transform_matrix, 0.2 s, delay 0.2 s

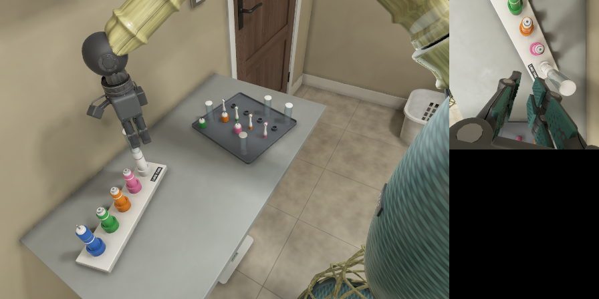R 774 13 229, 0 0 -100, 83 -55 0, 22. Base. Camera 290 367 724, 37 -59 -72, -88 -46 -7
matrix: 0.551 0.835 0.004 0.774 0.835 -0.551 0.003 0.013 0.005 0.002 -1.000 0.229; gripper: 0.022
base: 0.000 0.000 0.000

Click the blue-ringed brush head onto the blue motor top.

matrix: 0.269 0.963 0.004 0.768 0.963 -0.269 0.002 -0.084 0.004 0.004 -1.000 0.211
